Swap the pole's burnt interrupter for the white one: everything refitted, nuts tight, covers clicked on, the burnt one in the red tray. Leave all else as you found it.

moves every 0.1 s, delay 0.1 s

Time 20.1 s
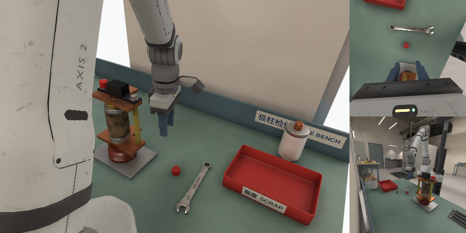C534 R494602390500600500466500406042e478478325

R467456519500510500500
R464460522500510500500
R461465525500510500500
R458471528500510501500
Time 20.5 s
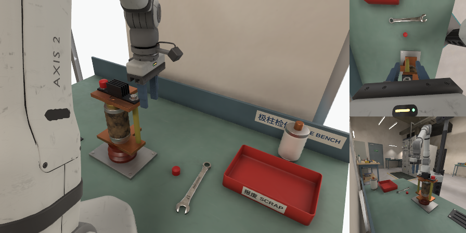C534 R481584396501600500453501412042e472474319

R455478531500509501500
R454485532500509500500
R454494534500510500500
R455502534500510500500
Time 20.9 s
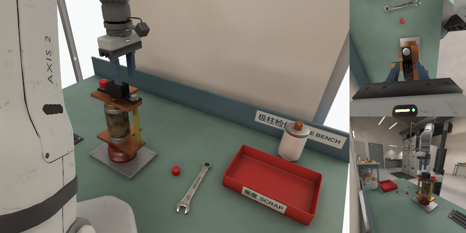C534 R463574408500600500441500419042e465476323

R461511531500509501500
R469517524500507501500
R483519513501504500500
R494518505501502500500
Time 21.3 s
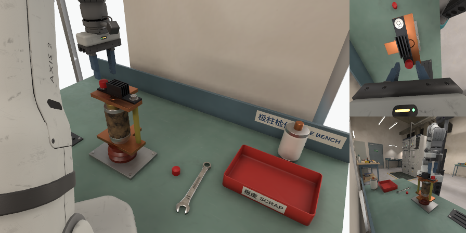C534 R447577419500600499432500427042e459484334

R499517500
R500515500
R500510501
hold
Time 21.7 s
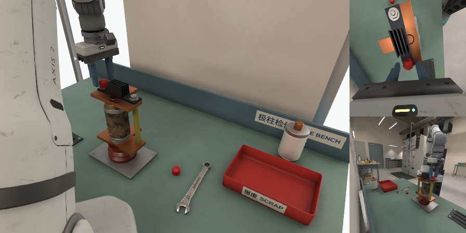C534 R445584421500600500430500428042e457486337

hold
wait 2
R500500499
R500500498500500500460
R500499498500500500460
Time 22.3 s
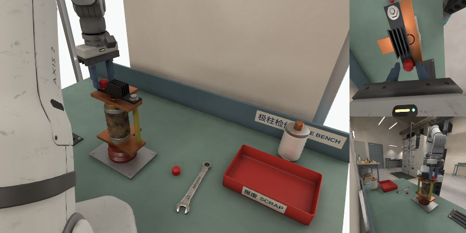C534 R445585421500600500430500428042e457486338

R500499499500500500460
hold
hold
hold
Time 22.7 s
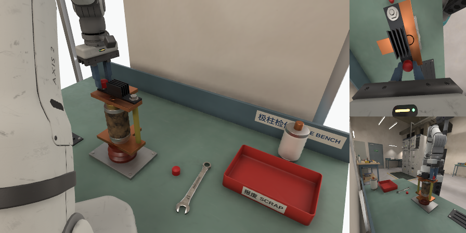C534 R445585420500600500430500428026e457486337

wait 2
R500494500
R500488500
R500481500
R500482499
R497486497
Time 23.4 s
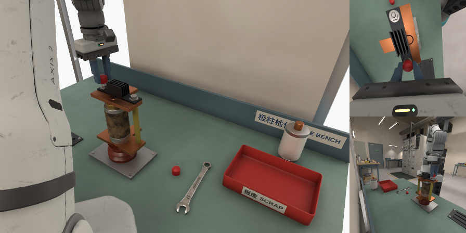C534 R445580420500600500430500428026e458485336

R493490490499501500500
R485500478500502500500
R478512469500503500500
R474523463500503500500
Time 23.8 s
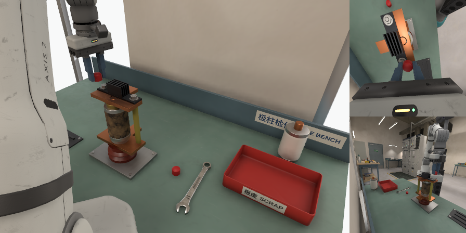C534 R441578414500600500429500429026e457482332

R474529463500503500500
R477536466500503500500
R480541470500503500500
R484547476499503500500
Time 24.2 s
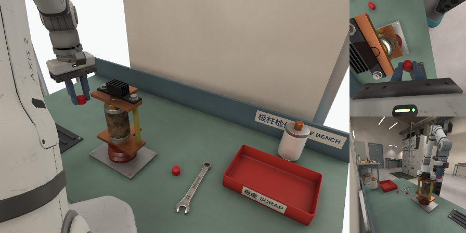C534 R432591400500600500426501433026e453479326

R488550481500503501500
R492553486500503501500
R494554488500503500500
R495554490500504500500
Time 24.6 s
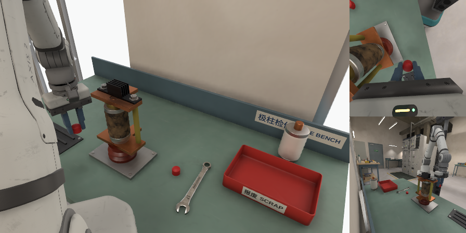C534 R427611393500600500423500436026e448484332

R495554490500503500500
R494552489500503500500
R493550489500503500500
R494541491
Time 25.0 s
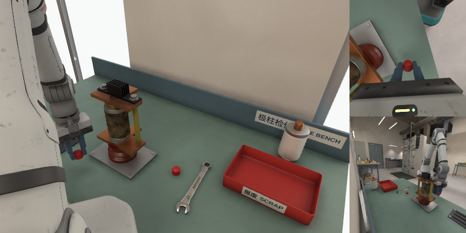C534 R425633389500600499420500440026e442494343

R497532494501502501500
R498522497
R499517499
R500509500
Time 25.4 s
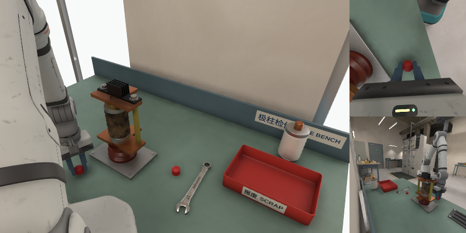C534 R424646386500600500419500441026e438502349

hold
hold
hold
hold
R500501500
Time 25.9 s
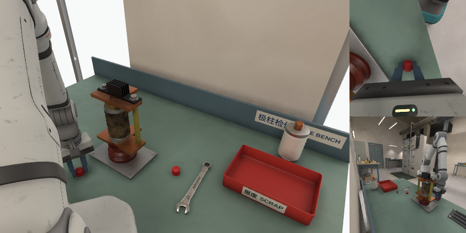C534 R424647387500600500419500441026e438504350

hold
hold
R500502500500500500512
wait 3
R500500500
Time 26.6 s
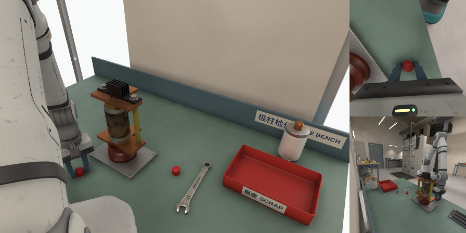C534 R424648387500600500419500441038e438505351

hold
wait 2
R500490500
R500479501
R502467504500501500500
